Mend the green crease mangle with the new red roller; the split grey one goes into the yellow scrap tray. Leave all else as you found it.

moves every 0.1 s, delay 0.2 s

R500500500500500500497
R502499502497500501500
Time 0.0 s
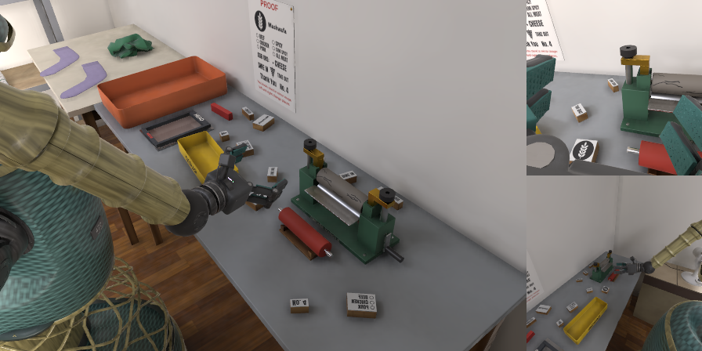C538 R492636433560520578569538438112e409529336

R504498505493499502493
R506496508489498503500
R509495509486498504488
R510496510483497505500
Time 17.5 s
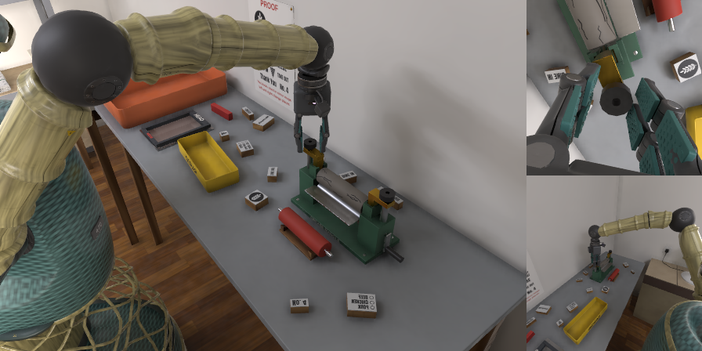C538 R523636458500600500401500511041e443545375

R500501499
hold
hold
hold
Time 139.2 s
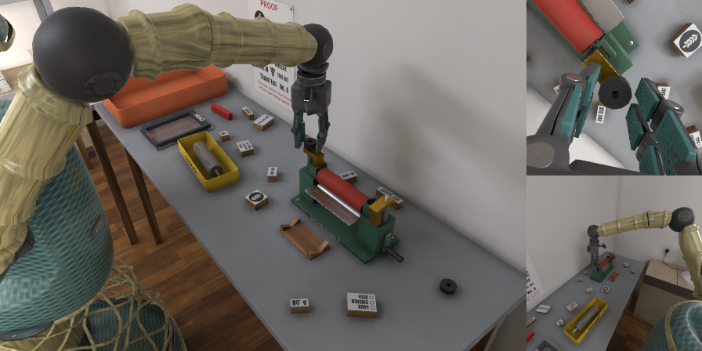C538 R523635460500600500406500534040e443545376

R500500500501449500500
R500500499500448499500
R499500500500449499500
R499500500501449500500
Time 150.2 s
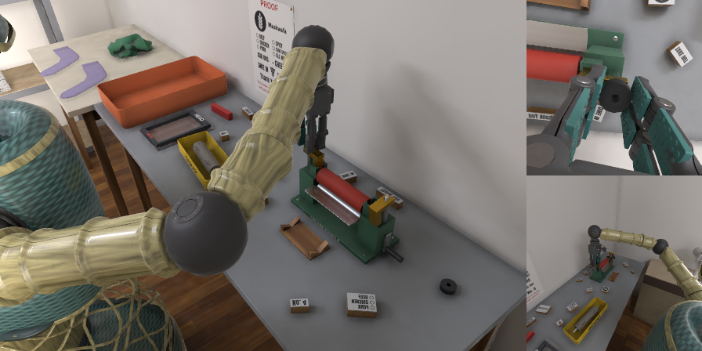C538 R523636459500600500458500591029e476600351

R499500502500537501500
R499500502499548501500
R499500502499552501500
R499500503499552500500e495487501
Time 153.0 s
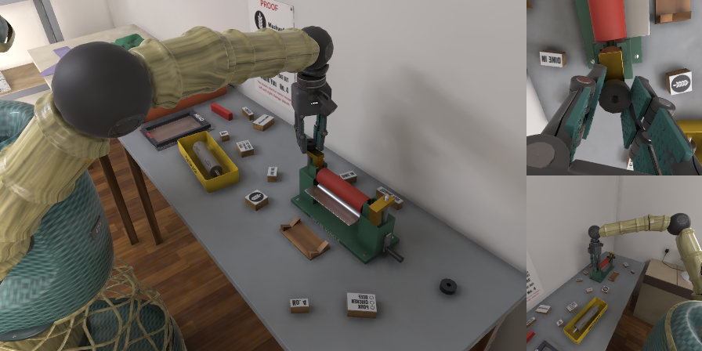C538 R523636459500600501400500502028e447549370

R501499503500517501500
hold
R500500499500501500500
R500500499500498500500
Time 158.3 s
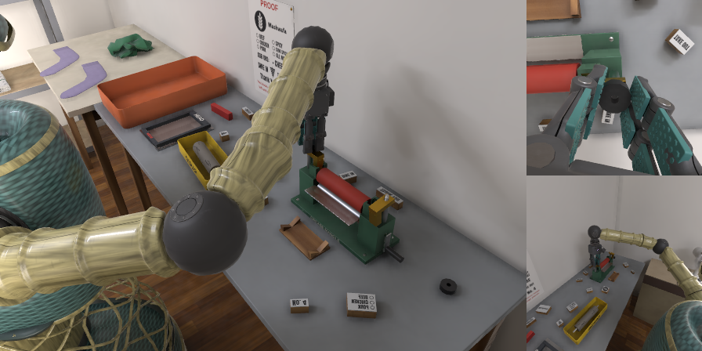C538 R523636459500600500486500599027e476600351

R500499502499552500500
R500499502499552501500
R500499503499553501500e495488503
R500499503499552501500
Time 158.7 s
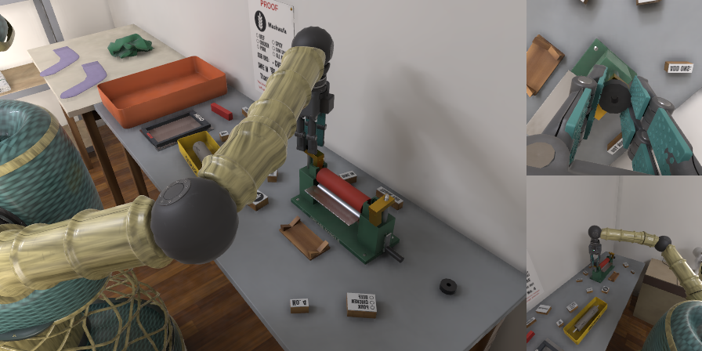C538 R523636459500600500569500572027e473592351

R500499503500553501500
R501499503500553501500
R501499503500553501500
R501499503500553501500
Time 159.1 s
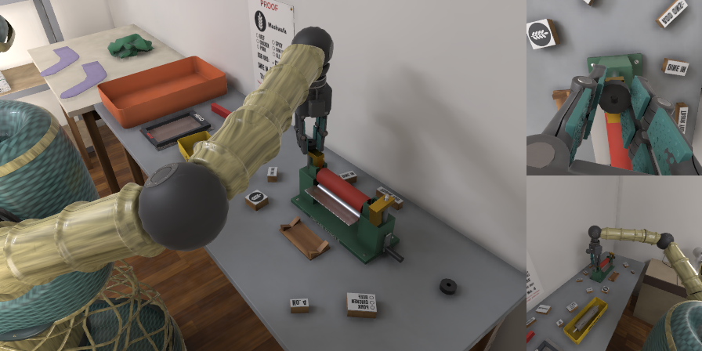C538 R523636459500600500599500511027e471587351

R501499504500552501500
R501499503500553501500
R501499503500554500500
R501499503499553500500e492483507
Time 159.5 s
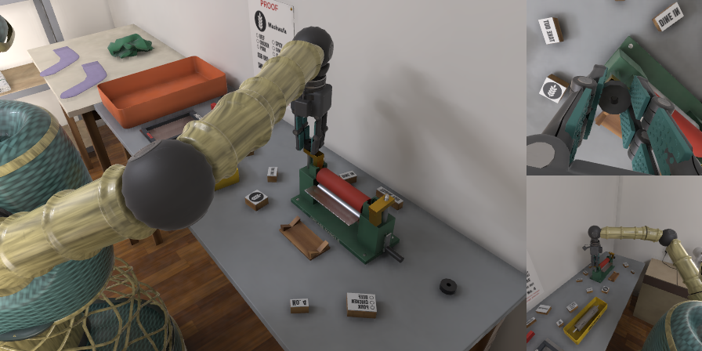C538 R523636459500600500578500438027e467579353

R501499503500545501500
R501499503500535500500
R501499503500522500500
hold
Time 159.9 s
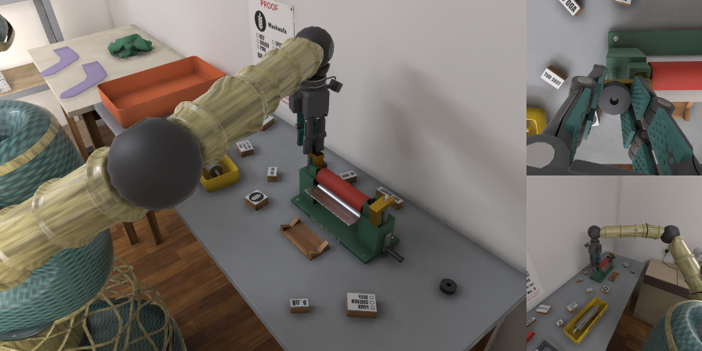C538 R523637459500600499523500403027e464573355

hold
R501499503501505500515
hold
hold
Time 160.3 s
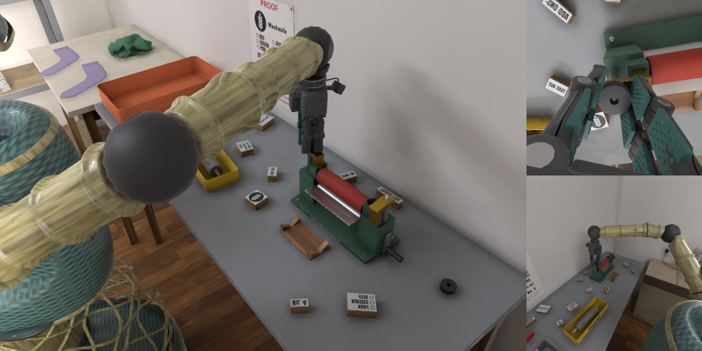C538 R523637459500600499513499401028e463571356

hold
hold
hold
R500487500
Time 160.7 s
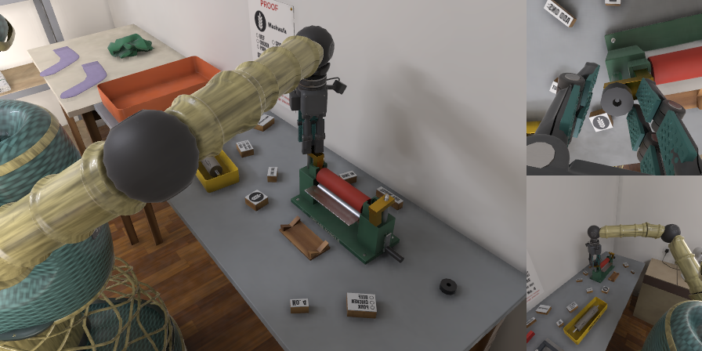C538 R523636460500600500509500400043e463571356

R501475497500499499503
R508477483501495498500
R518488467501491498503
R526497456502489497500
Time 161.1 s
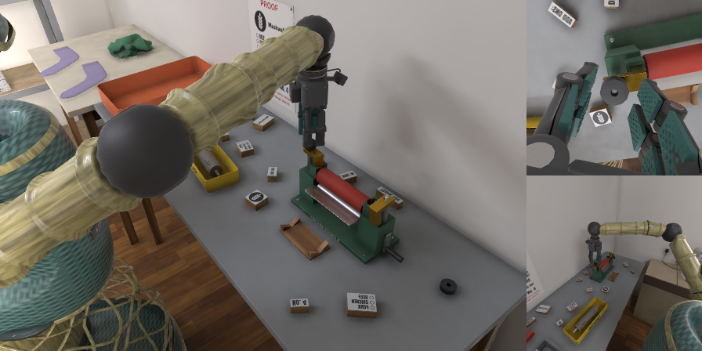C538 R524630458501600500510500401046e461569356

R526502454502488496503
R525503455501487496500
R526502454501487496503
R526503454501488496500
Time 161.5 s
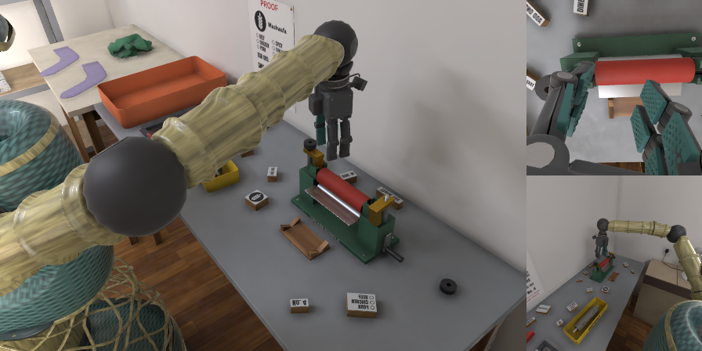C538 R535628440505600504528502404051e461572343

R526503453501488496503
R525502455501488495500
R523502459501489496500
R518502467500492497500
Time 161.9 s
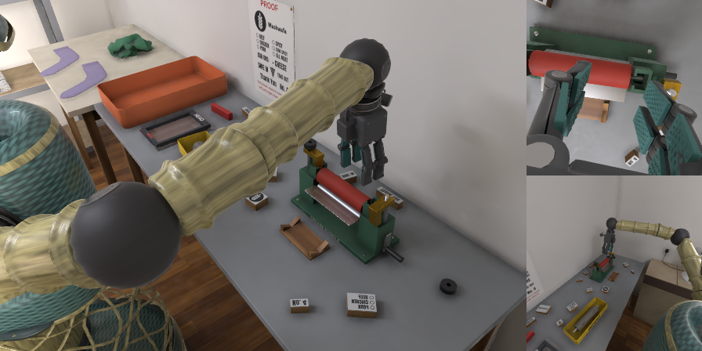C538 R548630420509599507546502411057e460578330

R513501477500495497500
R506500490499497498500
hold
R500500501
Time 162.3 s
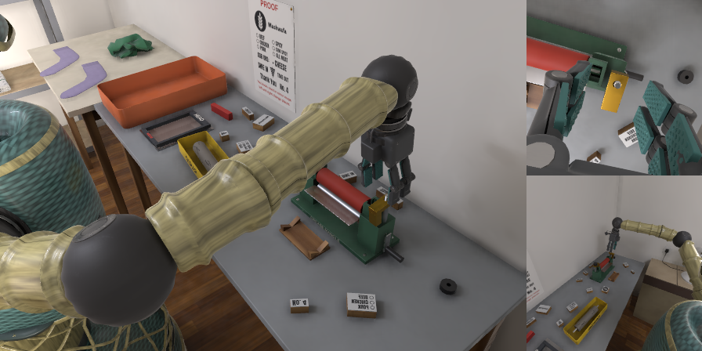C538 R555630407513599509555501417057e459583322

hold
R500501500500500500487
R501507501
R502514502500500500484
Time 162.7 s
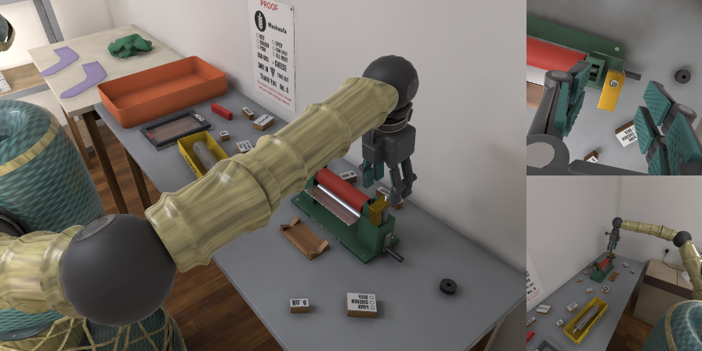C538 R555630407513599509556500417054e459583322

R502517502
R502516501
R501513501
R501510501
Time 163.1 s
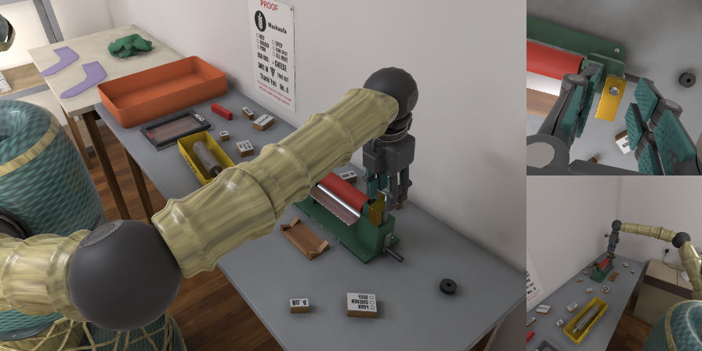C538 R556637408513599509556500417038e460586322

R501506501
hold
hold
R500500501500500500474
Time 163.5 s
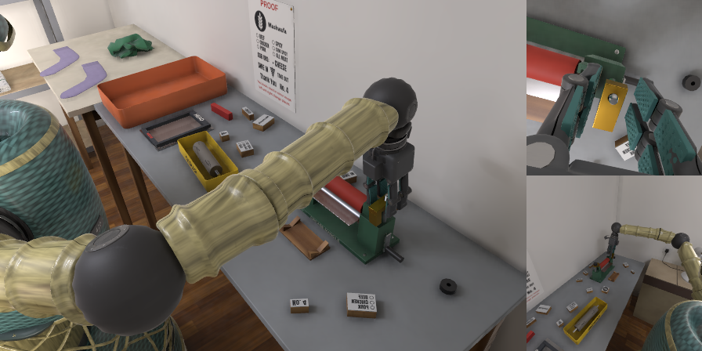C538 R557640408513599509556500417038e461587322

hold
hold
hold
hold
